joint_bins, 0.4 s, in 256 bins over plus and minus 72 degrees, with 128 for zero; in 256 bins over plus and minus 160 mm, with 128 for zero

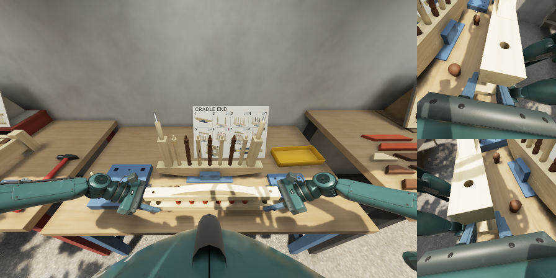R joints 54 70 -94 101 136 -42 79, 351 -218 100, -1 78 -63, 100 2 0, 36. L joints 69 68 -113 105 142 -33 78, 346 194 101, 1 -77 -63, -100 -1 0, 36. Torso joints 364. Base. Head 0 42. Camera 114 0 639, 75 0 -67, 0 -100 0

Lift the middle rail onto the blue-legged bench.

116 117 131 111 134 130 113 60 105 118 142 111 132 128 115 60 128 128 128 128 128 128
